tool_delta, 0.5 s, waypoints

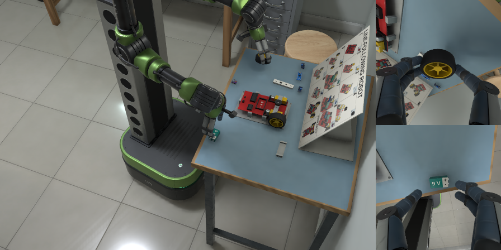R 41 1191 894, 0 100 0, -50 0 -87, 63, tips 0 -40 145, 12 39 147, -12 39 146. L 254 1188 1239, 28 90 -34, -9 37 92, 56, tips 0 37 144, 12 -36 146, -12 -35 147. Base. Camera 2059, -4 80 60, 100 5 0

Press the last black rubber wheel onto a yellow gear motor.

R500500500500500500501t500500500i500501500m500500500 L471419521535535447485t500462486i500533491m500533490
